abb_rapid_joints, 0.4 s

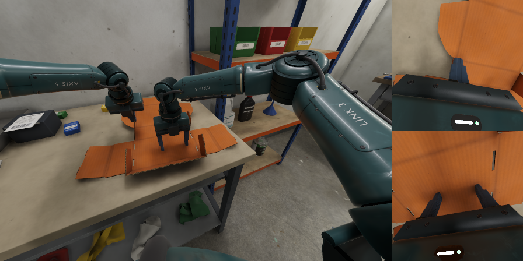R joints 108 13 -111 79 -69 77 -123, 503 -32 865, 1 0 -100, 7 -100 0, 79. L joints 115 18 -121 73 -83 61 -123, 638 116 921, 44 3 -90, 6 -100 -1, 0. Torso joints 271. Base. Camera 112 -21 1214, 78 -19 -59, -24 -97 0
T_ROB_R: MoveAbsJ [107.8,12.8,-111.4,79.5,-69.5,76.9,-122.8], vmax, fine, tool0;
T_ROB_R: g_MoveTo 79.4;
T_ROB_L: MoveAbsJ [114.7,17.6,-120.7,72.7,-82.6,61.3,-123.2], vmax, fine, tool0;
T_ROB_L: g_MoveTo 0.0;
Set_torso [270.7];
Set_base [0.0,0.0,0.0];

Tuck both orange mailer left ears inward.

T_ROB_R: MoveAbsJ [106.4,12.4,-112.4,79.3,-70.3,75.9,-122.8], vmax, fine, tool0;
T_ROB_R: g_MoveTo 80.1;
T_ROB_L: MoveAbsJ [119.1,20.7,-120.4,82.2,-82.6,63.5,-118.2], vmax, fine, tool0;
Set_torso [269.4];
Set_base [-0.1,0.1,0.0];
